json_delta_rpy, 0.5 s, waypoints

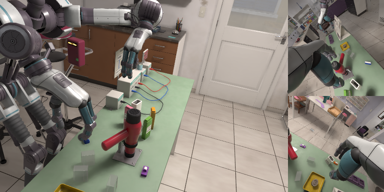R 632 -492 340, 0 0 -100, 100 0 0, 57, tips 21 19 153, 30 97 155, 5 96 155. L 645 -86 372, 0 -1 -100, -4 100 -1, 85, tips 22 -5 153, 30 -111 155, 6 -111 155. Camera 938 -929 740, -22 85 -48, 94 31 11

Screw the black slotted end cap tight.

{"done": true}
